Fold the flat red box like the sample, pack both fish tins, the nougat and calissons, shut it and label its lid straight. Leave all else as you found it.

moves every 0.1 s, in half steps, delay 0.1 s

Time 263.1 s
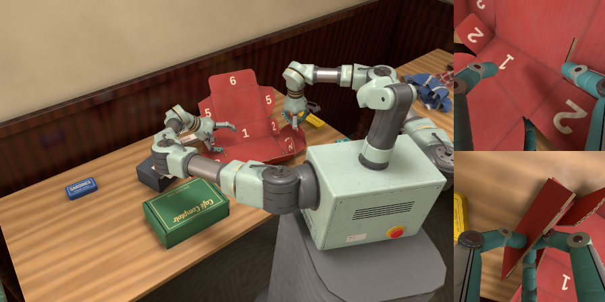C542 R566727545510599504408511461000t500487632i506503632m495502632e625660517 L495739542569564534479563425093t500554646i547473647m453473646e456686454

Lt500526497
hold
Lt500525497
hold
Lt500524497m501499500
Lt500524498
hold
Lt500523498
Lm500501500
hold
Lt500523498
Lt500522499
hold
Lm501501501
Lt500522498
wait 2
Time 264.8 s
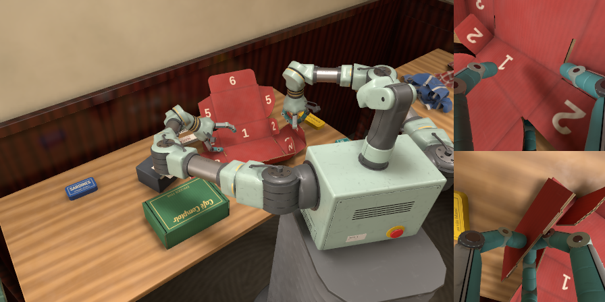C542 R566727545510599504408511461000t500487632i506503632m495502631e625660517 L495740542569564534479562425091t500552646i547473647m453473647e456686453

hold
Lt500522499
Lm499499499
Lt500521499
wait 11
L500498500500500500500
hold
L501500498t500520498
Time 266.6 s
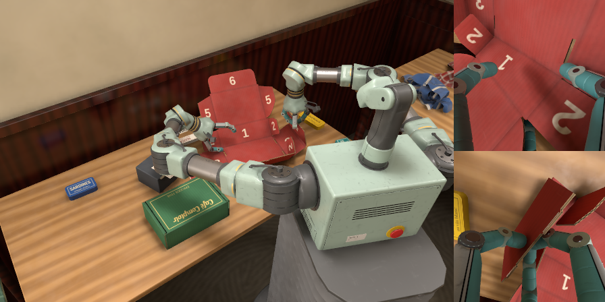C542 R566727545510599504408511461000t500487632i506503632m496502631e625660517 L495740542569564533478562424092t500553646i547473647m452472646e456686454

Lt500516498m501500500
Lt500514498
Lt500512499
R501498498i485492486m514491486 Lt500511499
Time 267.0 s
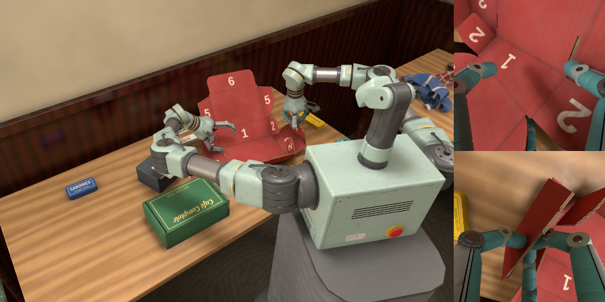C542 R565727545510599504408511461000t500487632i506503632m496502631e625660517 L495739542569564534479562424096t500558646i547473647m452473646e456686453

Lt500510499
Ri486492486m513492486 L501498498500500500500t500509499m501500501
Lt500508499
Ri487492486m512492486
L504498498t500506499
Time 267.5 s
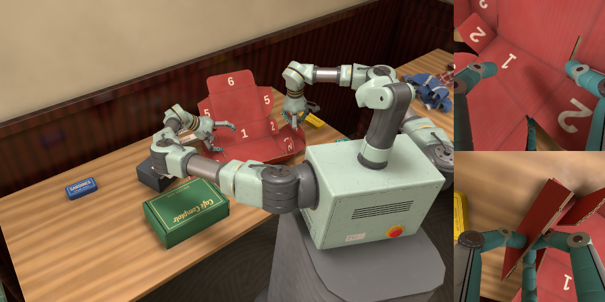C542 R565727545510599504408511461000t500487632i506502632m495502631e625660517 L495739542569564534480562424096t500559646i547473647m453473647e456686453

Ri488492486 Lt500504500m500499500
Rm511491486 L503496497500500500500t500503500
Ri489492486 Lt500502500
Rt500511494m510491487 Lt500501500m500499499
Ri490492487 Lt500500501
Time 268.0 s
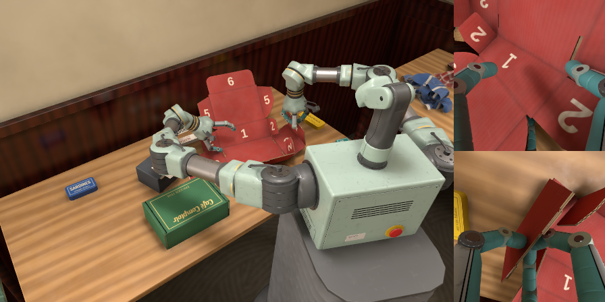C542 R565727545510599504408511461001t500488631i506503630m495503630e625660517 L494738542570563534481562424096t500559646i547473647m453473647e456686453

Rt500509495i493493490m506493490 Lt500504500i504498500m495497499
R504498498497500503500t500503499i501497497m499497497 Li505497500m494496500
R505496497498500506500t500499500i507500500m493500500 Lt500504500i504498500m494496500
R507496498498500506500t500498500i508501501m492501501 Lm496497500
R508494496498500506500t500496500i507502501
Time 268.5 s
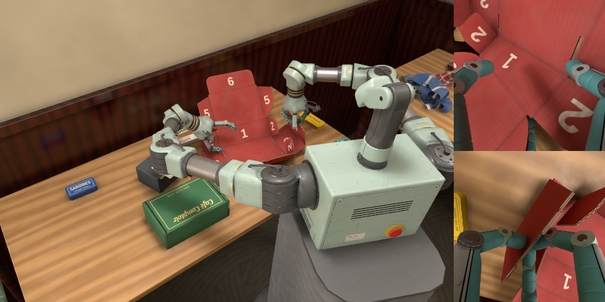C542 R565727545508600503408509461006t500487631i510503630m492503629e626660517 L494738542570563534481562424104t500560647i551470647m447469647e456686453

R510494498498500506500t500496500i504502501m496502501
R508492496498500506500t500488501i510507502m489507502
R505480497496498507500t500484503i516511502m483512502 Lm501500500
R503466497496498507500t500483509i520514512m478514512 Lm501501500
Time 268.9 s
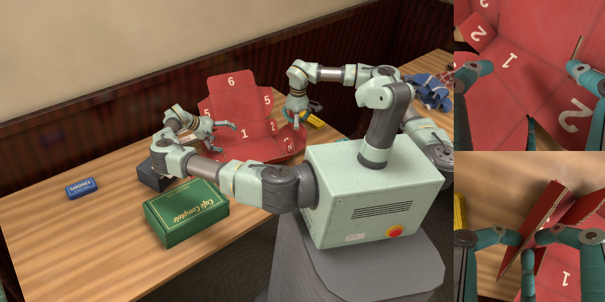C542 R566726545505600502408506461026t500477632i519508632m482508631e629661518 L494738542570563534480562424106t500561647i551470647m446468646e456686453

R501454498497496510500t500474514i521514514m478514514
R501450496497496510500t500481511i515510511m484510511 Lm502501500
R501448496497496510500i509506505m491506505 Lt500502500
R503450497497496510500t500496501 Lm502501500
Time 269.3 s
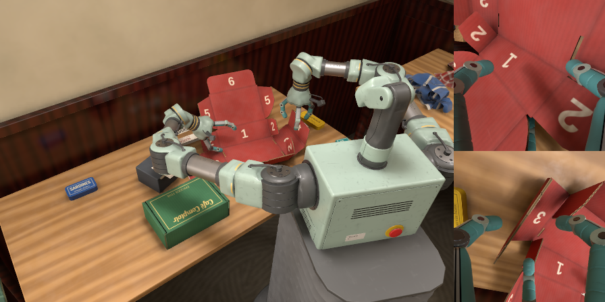C542 R566719545500600500409500459081t500451646i542524646m458523646e631658518 L494738542570563534480562424105t500561647i551470647m447469646e456685453

R516464493497492513500t500499499i501501500 L504506495503502503500
R533480486497486516500 L506512492505502504500
R549496479496480520500i499500500m501500500 L506508492502504504500
R559502476496476523500 L506500492499504502500
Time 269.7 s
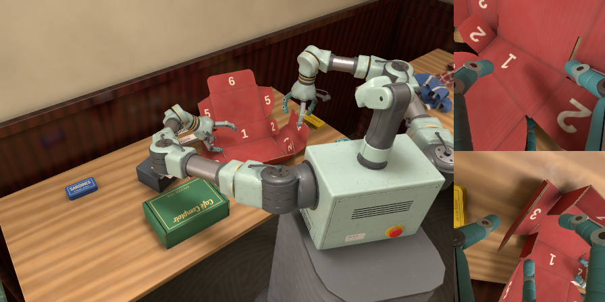C542 R569714543492600498411492454086t500449646i544525647m456525647e637656518 L494739542569564534479562425102t500558647i551470647m448470646e456686453

R561506478497476526500 L508500491487508497500
R562510476497476526500 L510502488476510491500t500506499
R560516475498476524500 L510506485471512491500t500507499
R557522475498478524500 L509510484472512490500
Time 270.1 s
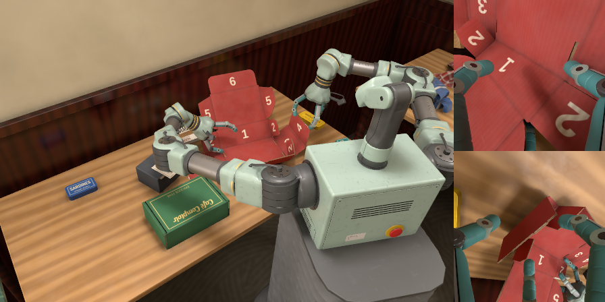C542 R578715540478597494421479443085t500449646i544525647m456525647e654661517 L496739540572565525477556421103t500559647i552470647m448470646e457685455

R553530477498478522500 L507514485481508495500
R549536479496480520500 L505518488
R545540480497480519500 L504520493t500506500
R541540482497482519500 L502524494
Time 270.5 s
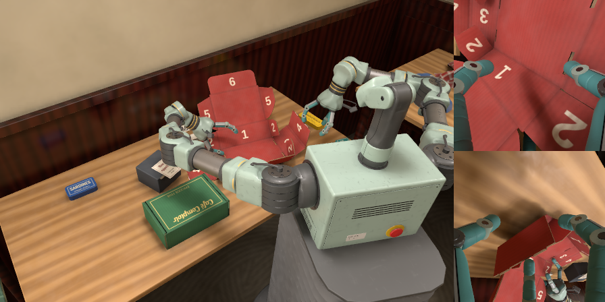C542 R586720536467594489432469434085t500449646i544525647m456525647e668669514 L496741538575564515476548416101t500557646i552470647m448470646e461685461

R537538484497484516500 L504528495t500510500
R533534489498486514500 L503532497
R522522492 L504532498t500513500
R514512496499496504500 Lt500515500
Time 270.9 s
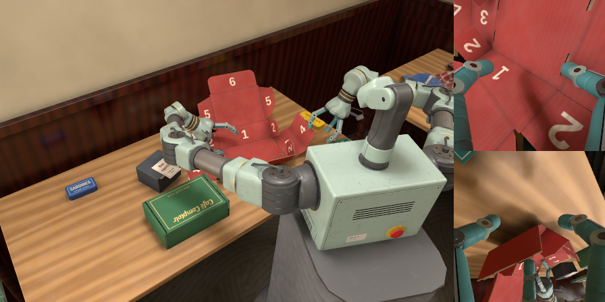C542 R592726533460590485442462428085t500449646i544525647m456525647e677676510 L496742538575564514475547415099t500554646i552470647m448470646e462686463

L504530498t500517500
R500500500 Lt500518500
Lt500519499
Lt500520499
Lt500517500i487507500m515509500
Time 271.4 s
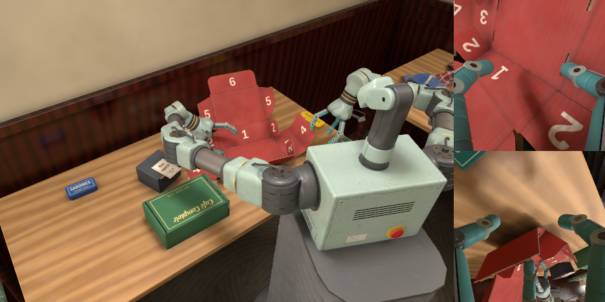C542 R594727533459590484443461428085t500449646i544525647m456525647e679677509 L496742538575565513475546414099t500554646i552470647m448470646e463686464

hold
Li490506500m514508500
Lm509505500
hold
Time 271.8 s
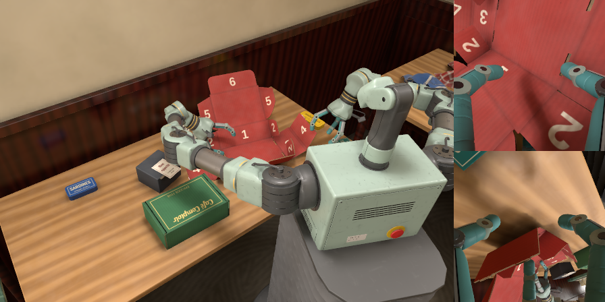C542 R594727533459590484443461428085t500449646i544525647m456525647e679677509 L496742538575565513475545414079t500554646i540477647m463479647e463686464

hold
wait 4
R507490504 L504528495513502500500
R516482506 L506526492519502503500
R533486507 L506524490525502505500
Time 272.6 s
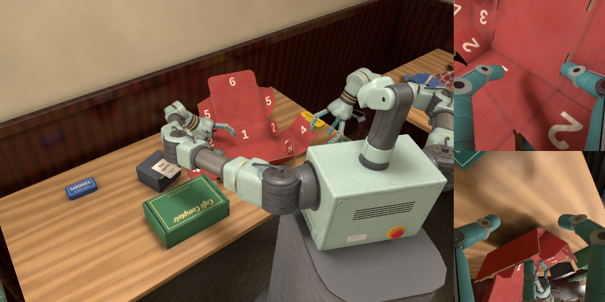C542 R594727533459590484443461428085t500449646i544525647m456525647e679677509 L496742538575565513475546415075t500554646i539477647m467481647e463686464

R546498505 L507524488528502508500
R546520502 L507524488529502506500
R537536500 L507522488529502506500
R518548500 L509524489530502504500
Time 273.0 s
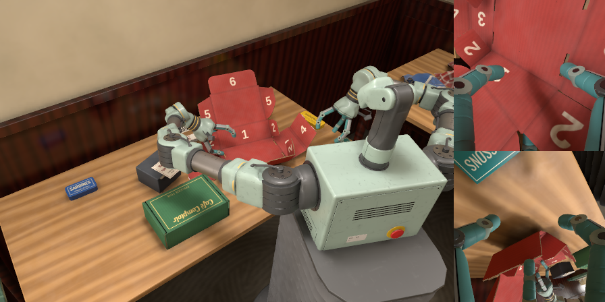C542 R600726534459590484443461428085t500449646i544525647m456525647e684676506 L497741537573566518472553420074t500553647i539477647m467481647e459685458

R506550500 L509522489529502506500
R498536499 L506524492523502504500m502500500
L507526495m503499499
Lm504499499
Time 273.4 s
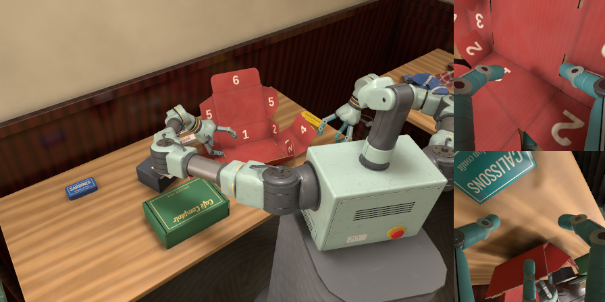C542 R603734534459590484443461428085t500449646i544525647m456525647e685680505 L497740535571566525469560427074t500551647i539477647m466481647e455685453

Lm505499499
hold
Lm499501501
Lm497501501
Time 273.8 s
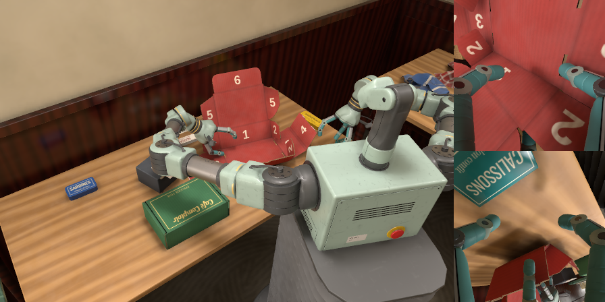C542 R603735534459590484443461428085t500449646i544525647m456525647e685681505 L497740535570566525469561427073t500551647i539477647m469481646e455685452

Lm496502501
R490500497500500503500 Lm499501500
R475500492498500506500 Lm501500500
R474500491498500506500 Lm502499499
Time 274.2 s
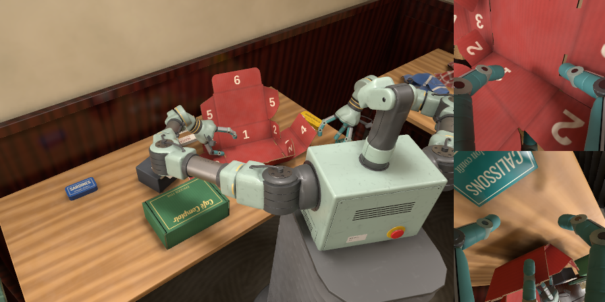C542 R602735534459590484443461428085t500449646i544525647m456525647e685681505 L497740535570566525468561428074t500551647i539477647m466482647e455685452

R484498494
Lm502499499
L506528500508500499500m503498499
hold
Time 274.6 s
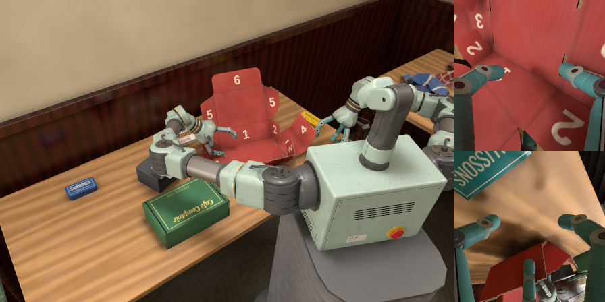C542 R599735533456588483444459428085t500449646i544525647m456525647e684682506 L497740535570566525469561428074t500551647i539477647m467481647e455685452

Lm503498499
L500500500500500500500m503499500
Lm502501500
Lm501502501
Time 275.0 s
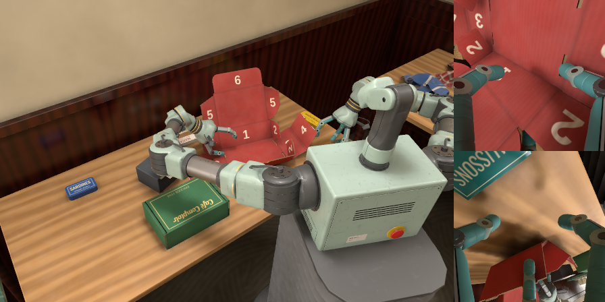C542 R599735533456588484444459428085t500449646i544525647m456525647e684682505 L497740535570567525468561427073t500551647i539477647m468480646e455685452

Lm498502501
Lm497501501
Lm497501500
Lm498499500
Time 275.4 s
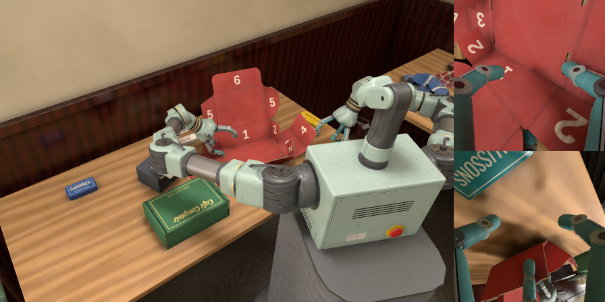C542 R599735533456588483444459428085t500449646i544525647m456525647e685682505 L497739536571566525469561427076t500555648i539477647m467482647e455685452

Lm500498499
Lm502497498
hold
hold
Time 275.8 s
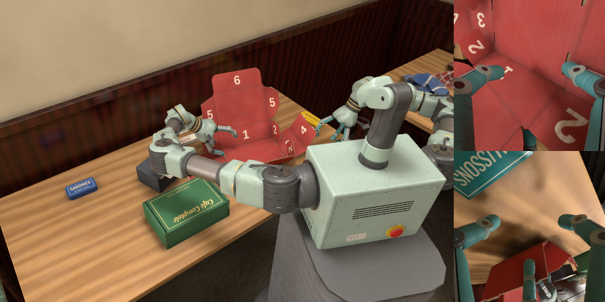C542 R599735533456588483444459428085t500449646i544525647m456525647e685682505 L497739536571566525469561427077t500555648i539477647m467481646e455685452

L498508496
R497498495 L500522494504502501500
R491498492500500503500 L500534494507502501500
R478498486498500509500 L500536494m500502502
R462498483494500516500 Lm501503503
R447500482489500525500 Lm503505503
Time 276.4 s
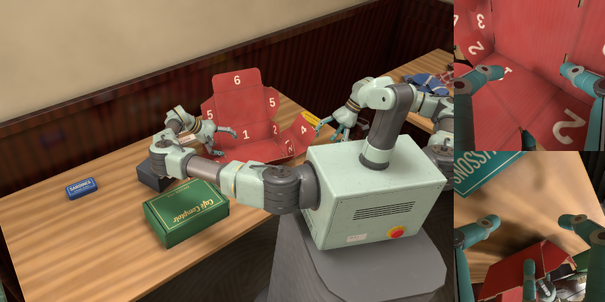C542 R598735532455588484445458428085t500449646i544525647m456525647e684682505 L497740535571566526469562428075t500552647i539477647m466479646e455685452

R440500481489500532500 Lm502502501
R436502477495504537500 Lm502501498
R434504473503506539500 L500530500m500498497
R431504471506506536500 Lm498496497
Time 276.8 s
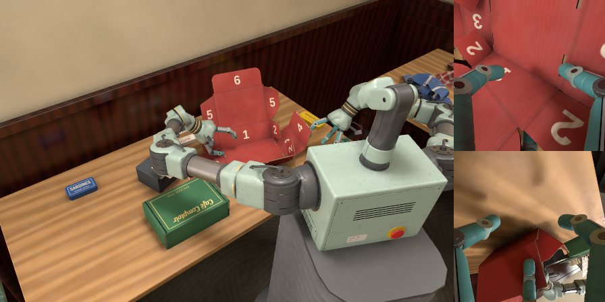C542 R588734528441578479452446431085t500449646i544525647m456525647e683689505 L497740535571566525468561427073t500551647i539477647m467482648e455685452

R428502471506504531500 Lm499496497
R425496471500502521500m500501500
R428492474500502513500 Lm501501501
R447492482 Lm501502502
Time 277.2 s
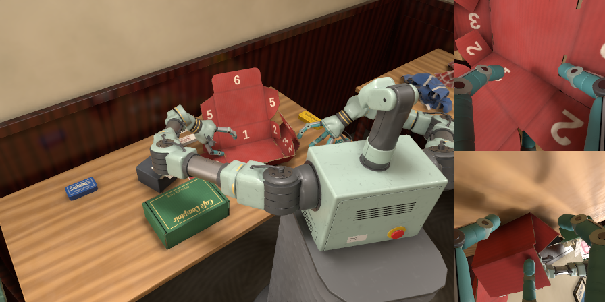C542 R577735523427566483461439431085t500449646i544525647m456525647e682698502 L497740535571566525468561427075t500551647i539477647m466479644e455685453

hold
Lm501502501
R498498499
Lm502502500
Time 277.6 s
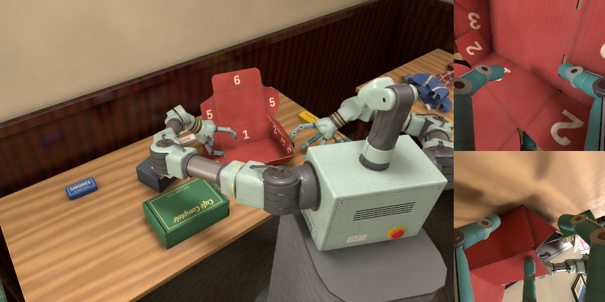C542 R570734521425564483462438431085t500449646i544525647m457525647e678700504 L497740535571566525468561427074t500551647i539477647m466481647e455685453

Lm503502500
L499500502500500500500m504503500
Rm499500500
L498500499m504502499
hold
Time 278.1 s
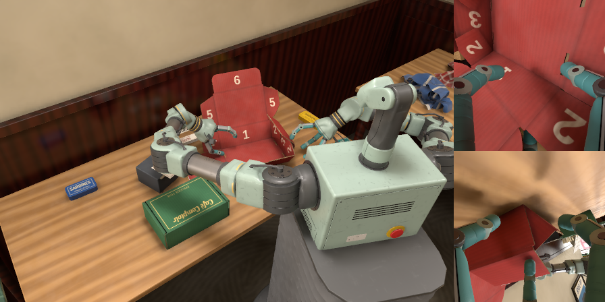C542 R570734521425564483462438431085t500449646i544525647m457526647e679700504 L497740536571567523469559426074t500554648i539477647m468484647e456685453

Lm502497499
Lm500495499
hold
hold
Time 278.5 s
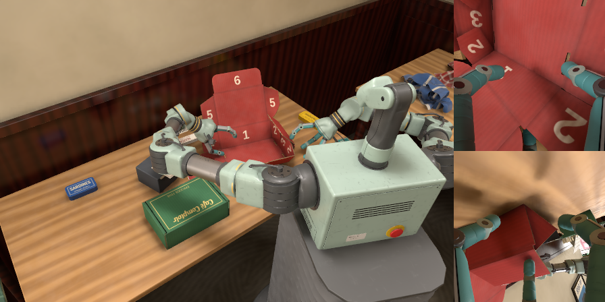C542 R570734521425564483462438431085t500449646i544525647m456525647e679700504 L497739536571566524469560427075t500555648i539477647m468481646e455685452

hold
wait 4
R522504508m501500500 L501520496504500501500
R538506514500500497500 L501534496509502502500
R519504508 L501536496509502502500m499502501
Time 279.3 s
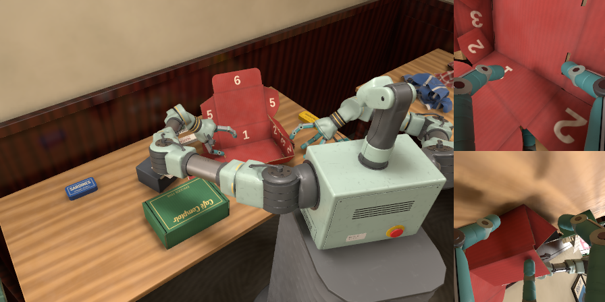C542 R571734521425564483462438431085t500449646i544525647m456525647e679700503 L497739536571566525469561427076t500555648i539477647m468479646e455685452

R481496495500500500500 Lm499504502
R464494490 Lm499507502
Lm500504501
Lm501500499
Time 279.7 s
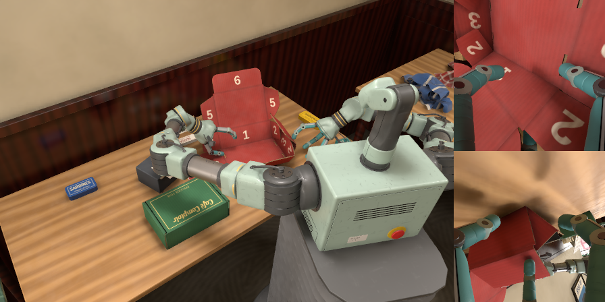C542 R571734521425564483462438431085t500449646i544525647m457525646e679700503 L497740535571566525468561428074t500551647i539477647m466482648e455685452

Lm502498499
Rm499500501 Lm502496498
Lm503495498
Rm499500500 L499500502500500500500m503495498
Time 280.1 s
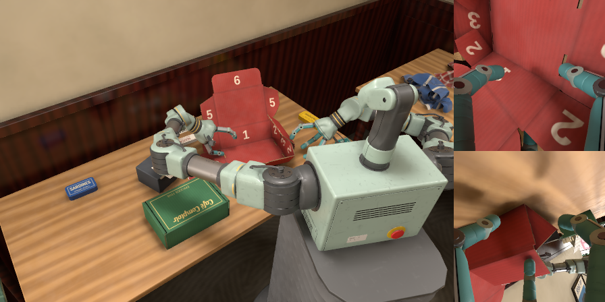C542 R570733521425564484462438431085t500449646i544525647m457525647e678700504 L497740535571566524468560427073t500551647i539477647m467482647e455685453

hold
Lm503500500
Rm499500500 Lm501503501
Lm500506502
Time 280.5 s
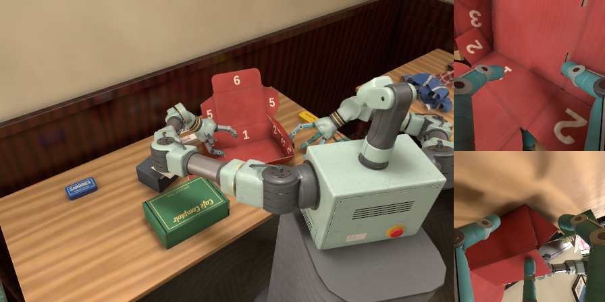C542 R570734522425564483462438431085t500449646i544525647m457526647e678700504 L497739536571567523469559426076t500555648i539477647m469478645e456684454

L498506493
Lm499500500
hold
Lm499496499
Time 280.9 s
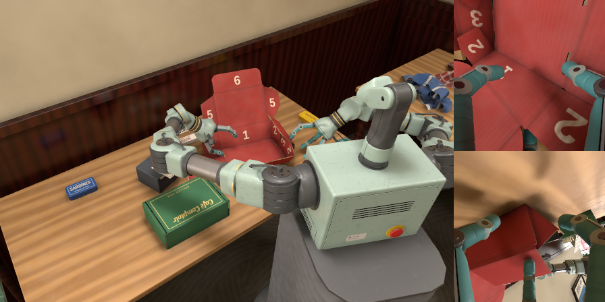C542 R570734521425564484462438431085t500449646i544525647m456525647e679700504 L497739536571566524469560427076t500556648i539477647m468482647e455685453

Lm499496499
Lm499497499
Lm499499499
R506500500 L500510494m500502500
R526504506 L500522494507500501500
R539506512500500497500 L501534493510500501500
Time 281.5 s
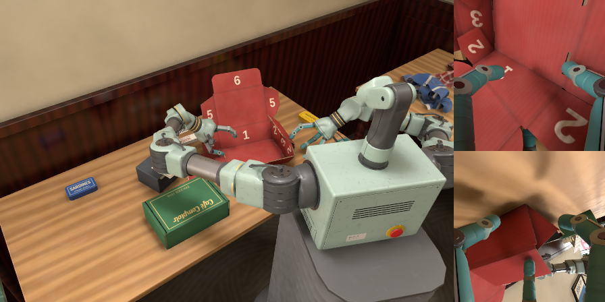C542 R570734521425564484462438431085t500449646i544525647m456525647e679700504 L497739536571566524469560427077t500556648i539477647m466480646e455685453

R515502504498500499500 L501536493m501501501
R478496492m501500500
R464494490499500502500 Lm503502501
R474496494m502500500 L502532501m504503501
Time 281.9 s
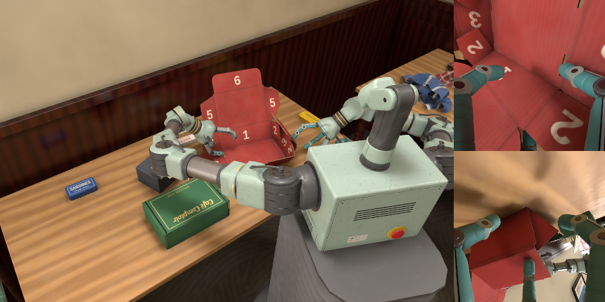C542 R572734522425565483462438431086t500449646i544525647m455525647e680700503 L497740535571566526469562428074t500551647i539477647m466480647e455686452

Lm505504500
Lm505504499
Lm504503498
Lm503501497
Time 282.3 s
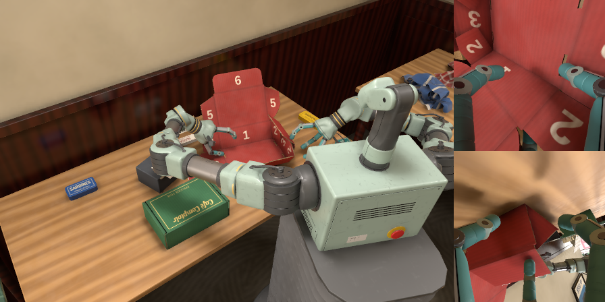C542 R570733521425564483462438431085t500449646i544525647m457525647e678700504 L497740535571566525469561427072t500551647i539477647m469483647e455685452

hold
hold
hold
R516496506502500494500
R535490511503502487500
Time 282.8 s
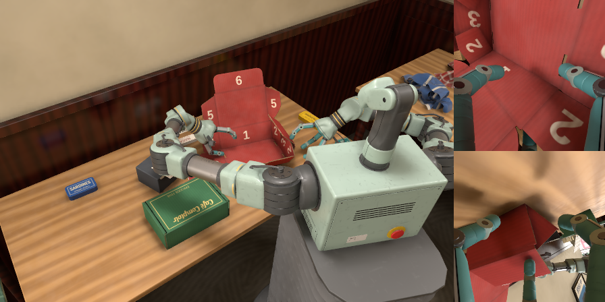C542 R570733521425564483462438431085t500449646i544525647m457525647e678700504 L497740535571566524468561427071t500551647i539477647m470483645e455685453

R556484518504502480500
R566480521505504475500
R572476524508506472500m499500500
R572472526510508472500
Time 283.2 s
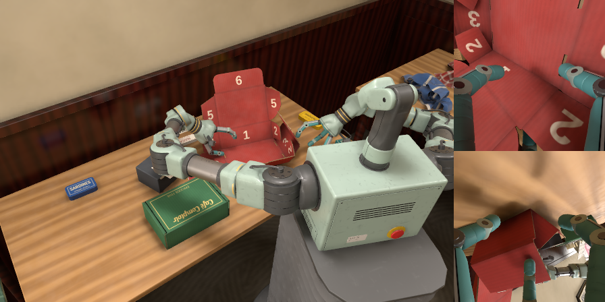C542 R578732523431571486456443431085t500449646i544525647m457525647e682695504 L497740535571566524468561427071t500551647i539477647m470483645e455685453

R569470527512508471500
R562466526512510471500 L501530498510500501500
R534448518515512473500 L504530495516500503500
R503428513515516476500 L504528493523502504500
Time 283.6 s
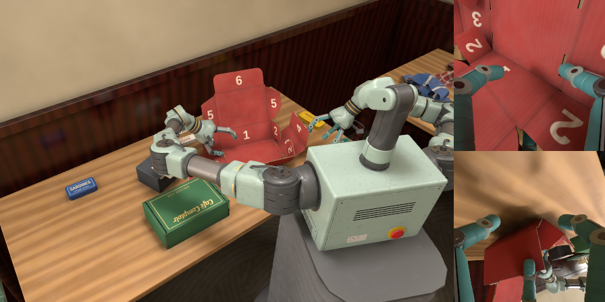C542 R590727528443582494444456430085t500449646i544525647m456525647e687685503 L497740535571566524468561427071t500551647i539477647m470483645e455685453

R471414507518520479500 L503526490529502506500
R451412503517524480500 L505526488530504504500
R429430501517524483500 L505526488532502506500
R412452496514522486500 L506524490530502504500
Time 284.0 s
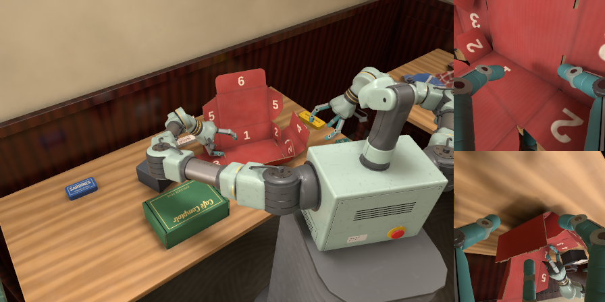C542 R589715530454589507432470433085t500449646i544525647m456525647e682674508 L497740534569566530466566433070t500549647i539477647m470483645e453686448

R400472495515518489500 L506524490530502504500
R395484495512516492500 L506524490530504504500
R402494504511514493500 L508524491530504504500
R413502516507512495500 L508522491530504504500
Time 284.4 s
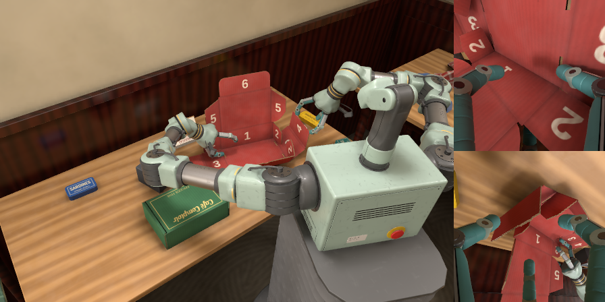C542 R574709529463591520423481439085t500449646i544525647m456525647e665666515 L498739532567564538463573443069t500547646i539477647m469483645e450686442

R434512528e429492513 L508522491530502504500
R453516534 L508520491529502503500
R475514526 L507520495522502502500
hold
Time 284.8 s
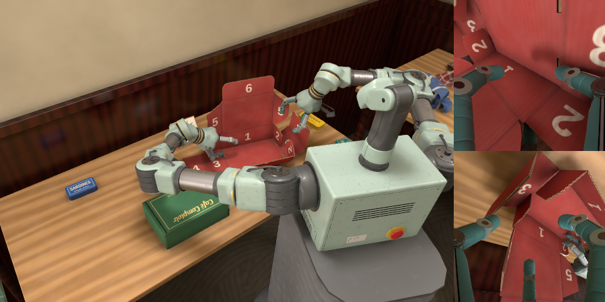C542 R561710533466591524419485443085t500449646i544525647m456525647e651664518 L498739530565561546459579454068t500546646i539477647m469483645e448688436

hold
hold
hold
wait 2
R503500503
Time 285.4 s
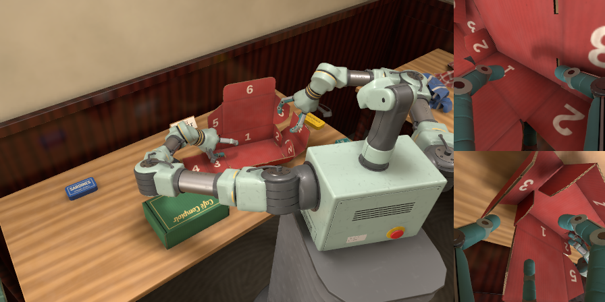C542 R560711535466591524419485443085t500449646i544525647m456525647e650665518 L498739530565559548458580457069t500546646i539477647m468483645e448688435

hold
L506520502506502500500
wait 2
R518498513
R533498525500502500500
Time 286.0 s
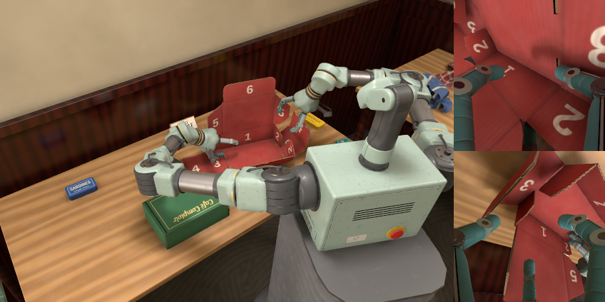C542 R560711535466591524419485443085t500449646i544525647m456525647e650665518 L498739530565559548458580457069t500546646i539477647m468483645e448688435

R545498540
R544500547
R533500554
R521500559
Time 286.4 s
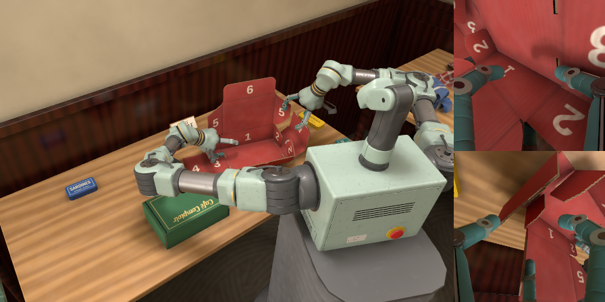C542 R566711540466591525419485444085t500449646i544525647m456525647e655665517 L498739530564559548458580457069t500546646i539477647m468483645e448688435

R507498563m500499500
R496498564
R483498561 Lm500497502
R476500550 Lm502496503
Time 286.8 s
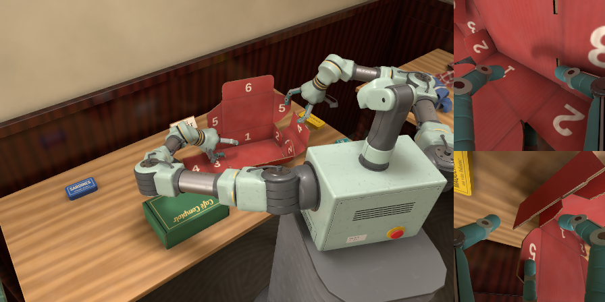C542 R568711550466591524419485444085t500449646i544525647m457526647e655665517 L498739530564559548458580457070t500546646i539477647m466482646e448688435

R490500515 Lm505496503
R514500480 Lm510497501
R554500464 Lm515500498
R585500467 Lm512501497
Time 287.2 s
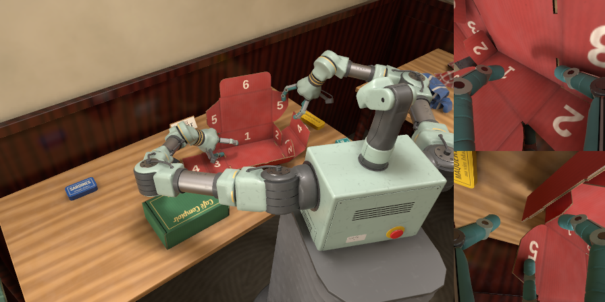C542 R566711555466591525419485444085t500449646i544525647m457525647e652665518 L498739530565559548458580457072t500545646i539477647m464478649e448688434

R607500472496494502500m499499500
R612502469487488503500m498499500 L507520504
R602506447476476504500m499500500
R587510427468468507500m500501500 Lm493504498
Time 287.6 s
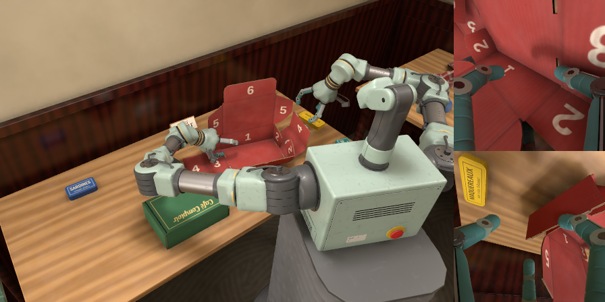C542 R582711549465591522420483442085t500449646i544525647m456524647e668667514 L498739530564559548458580457068t500545646i539477647m471479648e448688434

R572514414464462509500 Lm489505497
R561524415465462507500 L506520502m488506497
R541540433472470505500 Lm492504498
R523558454480480502500 Lm501500500
